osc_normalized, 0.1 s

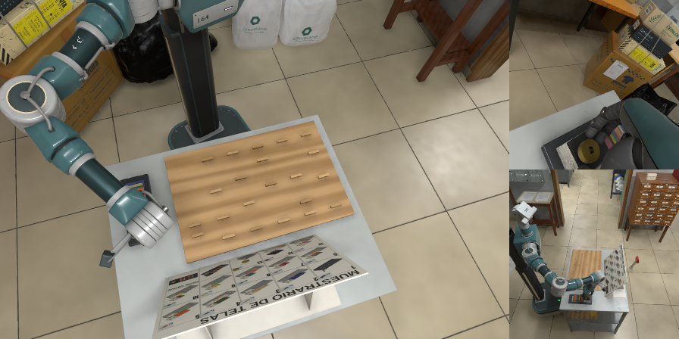R 441 -421 83, 0 -2 -100, -96 -28 0, 34, tips 15 22 124, 24 71 125, 6 71 126, -10 39 65, -22 40 59. Base. Camera 799 -317 946, -35 25 -90, 53 85 3

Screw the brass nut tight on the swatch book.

[-0.004, -0.001, 0.003, -0.002, 0.006, 0.318, 0.28, 0.000, 0.000, 0.000, 0.000, 0.000, 0.000, 0.000, 0.000, 0.000, 0.000, 0.000, 0.000, 0.000, 0.000, 0.000, 0.000, 0.000, 0.000]
